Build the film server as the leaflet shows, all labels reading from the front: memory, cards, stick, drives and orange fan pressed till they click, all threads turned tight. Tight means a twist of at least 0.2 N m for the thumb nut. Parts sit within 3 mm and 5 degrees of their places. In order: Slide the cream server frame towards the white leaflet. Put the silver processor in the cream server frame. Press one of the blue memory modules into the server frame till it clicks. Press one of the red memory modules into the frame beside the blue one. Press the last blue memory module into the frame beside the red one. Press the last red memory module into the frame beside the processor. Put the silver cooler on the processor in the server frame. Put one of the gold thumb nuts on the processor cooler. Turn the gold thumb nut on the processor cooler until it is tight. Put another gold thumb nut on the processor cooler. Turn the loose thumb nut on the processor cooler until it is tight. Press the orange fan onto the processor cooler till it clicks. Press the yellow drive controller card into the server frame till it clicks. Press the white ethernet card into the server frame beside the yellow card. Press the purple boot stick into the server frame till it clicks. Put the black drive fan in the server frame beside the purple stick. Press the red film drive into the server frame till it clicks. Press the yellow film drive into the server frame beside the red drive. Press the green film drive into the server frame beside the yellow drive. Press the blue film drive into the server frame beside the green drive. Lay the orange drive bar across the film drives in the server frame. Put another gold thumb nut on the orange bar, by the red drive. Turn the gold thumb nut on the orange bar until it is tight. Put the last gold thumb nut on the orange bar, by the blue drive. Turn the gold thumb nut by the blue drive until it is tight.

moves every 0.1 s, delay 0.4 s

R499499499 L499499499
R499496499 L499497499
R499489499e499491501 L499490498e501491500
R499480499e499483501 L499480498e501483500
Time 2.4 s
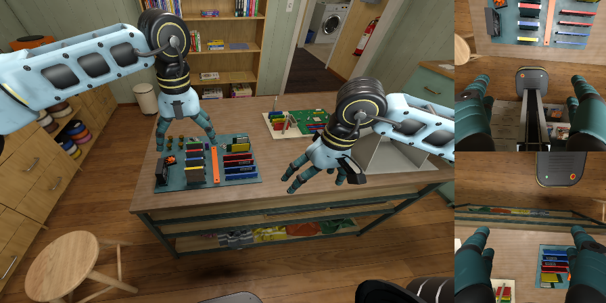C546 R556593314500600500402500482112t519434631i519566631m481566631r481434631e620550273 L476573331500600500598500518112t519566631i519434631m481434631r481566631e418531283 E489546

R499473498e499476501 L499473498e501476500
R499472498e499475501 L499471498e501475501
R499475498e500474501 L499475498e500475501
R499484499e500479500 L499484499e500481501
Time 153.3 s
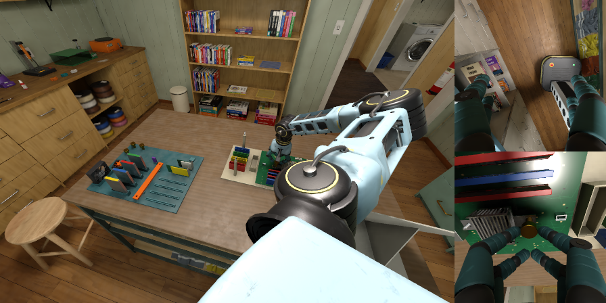C544 R561647390508597521407500536027t519478631i519521630m481509627r481491627e584549323 L399608192500600500558500582112t519566631i519434631m481434631r481566631e431556122 E445544

R497499500498468500500
R494499500497449500500m500503501r500497501e505503494
R493499499497439500500e504506496
R493499498497435500500e504508496
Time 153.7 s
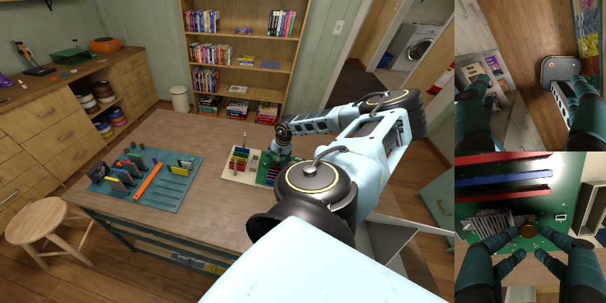C544 R561647390508597521406500535028t519478631i519522631m481517629r481483629e584549323 L399608192500600500558500582112t519566631i519434631m481434631r481566631e431556122 E445544

R493499496497434499500e501508500
R493498495497433498500e499507502
R493498494497433498500r500499500e497506504
R494498493498433497500e496507506
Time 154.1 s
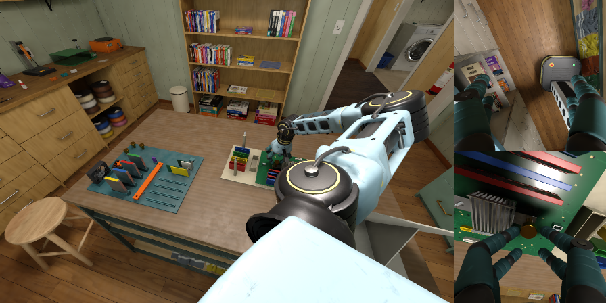C544 R559647390497598519402501481028t519478631i519522631m481521630r481479631e585550322 L399608192500600500558500582112t519566631i519434631m481434631r481566631e431557122 E445544

R496499492498433497500m500501500e496508506
R498499490499433497500
R500498490500433497500
R501498490501433497500
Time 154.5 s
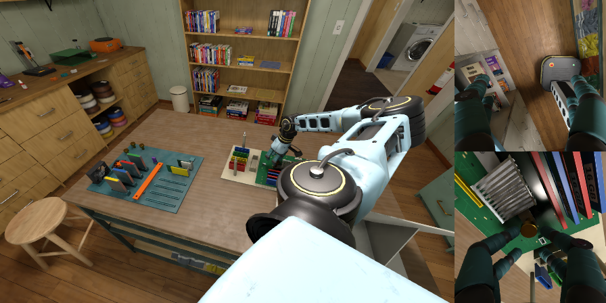C544 R556647389488599509443500418028t519478631i519522631m481521631r481479631e585552323 L399608192500600500558500582112t519566631i519434631m481434631r481566631e431556122 E445544

R502498491501433496500
R503499492501444497500t500504500i500494499m500496500r500504500e499501502
R502499495501465498500e500501500
Rt500504501i500494500e501503500
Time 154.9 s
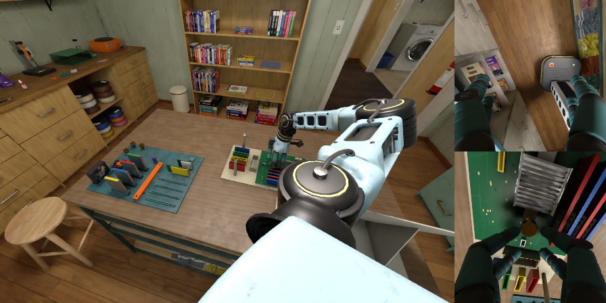C544 R555647385489599498517500401028t519478631i519522631m481522631r481478631e584553324 L399608192500600500558500582112t519566631i519434631m481434631r481566631e431556122 E445544

Rt500504500i500495500m500496500r500504500
Rt500505500i500501500r500504500
Rt500505500i500501500m500496501r500504501
Rt500505500m500496501r500504501
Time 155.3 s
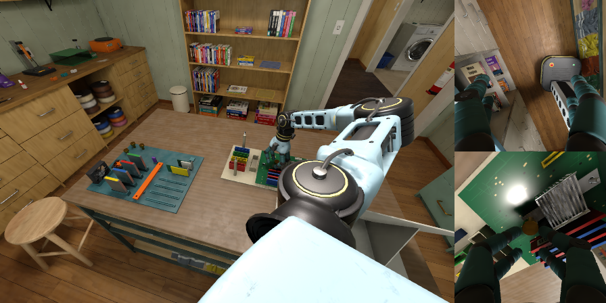C544 R556646383494600494568500427020t519481631i519518631m481519631r481481631e583553324 L399608192500600500558500582112t519566631i519434631m481434631r481566631e431556122 E445544

Rt500499500m500496500r500504500
R501500499m500495500r500506500
Rm500494500r500506500
Rr500505500
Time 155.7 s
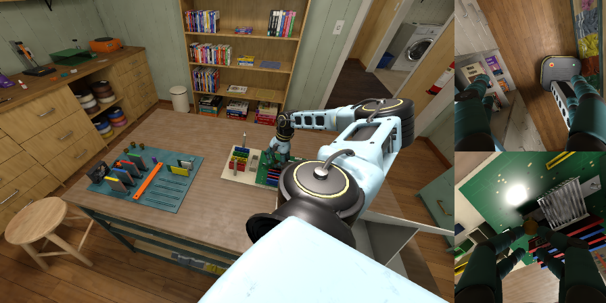C544 R556646383494600494570500428016t519486631i519517631m481515631r481485631e583554324 L399608192500600500558500582112t519566631i519434631m481434631r481566631e431556122 E445544

Rm500495500r500505500
Rt500506498i500491497m500492496r500509496
hold
Rt500506498i500491497m500493496
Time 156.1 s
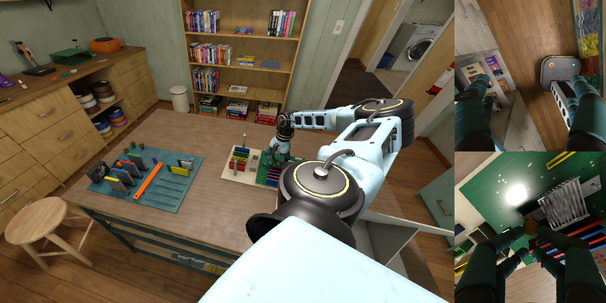C544 R556646383494600495569500428017t519485631i519518631m481509631r481491631e583554324 L399608192500600500558500582112t519566631i519434631m481434631r481566631e431556122 E445544

Rt500504499i500493498m500492496r500508496
Rt500504499i500493498m500490496r500509496
Rt500505498i500491497m500489495r500510495
Rt500506497i500490496m500488494r500512494
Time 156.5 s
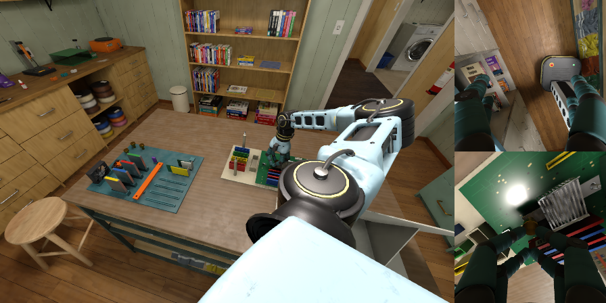C544 R556646383494600495569500428008t519489630i519513630m481507630r481495631e584554324 L399608192500600500558500582112t519566631i519434631m481434631r481566631e431556123 E445544

Rt500507497i500489495m500487493r500513493
R500501500500501500500t500508497i500488495m500486493r500514493
R499501500500508500500i500486494m500485492r500515492
R499501501500515500500t500509496i500485493m500484491r500516491
R498501502500521500500t500510496i500484493m500483491r500517491
R498501502500524501500t500511495i500483492m500482490r500518490
R498501502500525501500t500512495i500482491m500480489r500520489
R499501502500525501500t500513494i500480490m500479488r500521488
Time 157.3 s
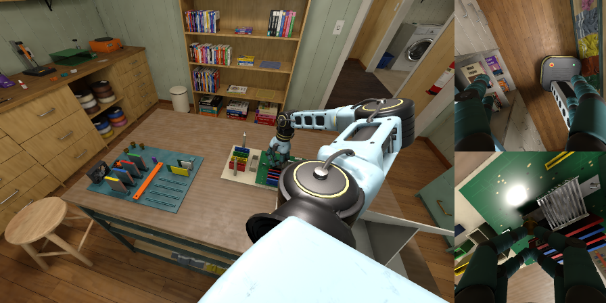C544 R556646384494600495566500425008t518489630i519512630m481506630r481495630e583553325 L399608192500600500558500582112t519566631i519434631m481434631r481566631e431556123 E445544

R499501502500525500500
R499501502500525500500t500514493i500478489m500477486r500522486
R499501502500525500500t501515493i500477488m500476486r500524485e500502501
R499501502500525501500t501516492i500476487m500475484r500525484
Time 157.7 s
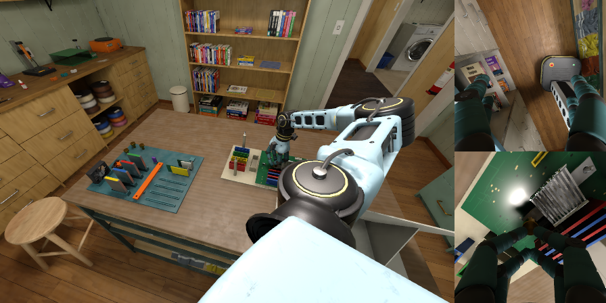C544 R556646385493600497544500410007t518489630i519512630m481506630r481495630e583553325 L399608192500600500558500582112t519566631i519434631m481434631r481566631e431556123 E445544

R500501502500525501500
R500501502500525501500t500518491i500474485m500473482r500527482
R501501502499525500500
R501501502499525500500t500519490i500472484m500472481r500528480
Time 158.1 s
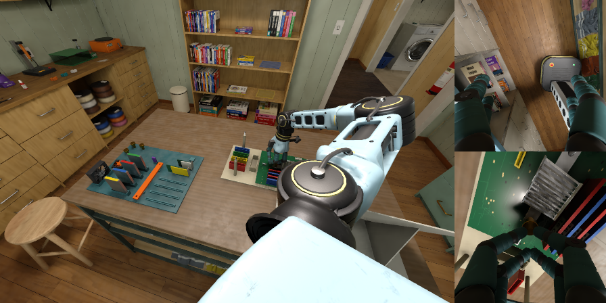C544 R555646386493600499517501401007t518488630i519512630m481506630r481495630e583553324 L399608192500600500558500582112t519566631i519434631m481434631r481566631e431556122 E445544

R501501502500525500500t501520490i500471483m500471480r500529480
R501501502500524500500t501521489i500470482m500470479r500530478
R501501501500520501500i500470480m500469477r500531477
R501501500500515501500t500522488i500469480m500468477r500532476e502502498
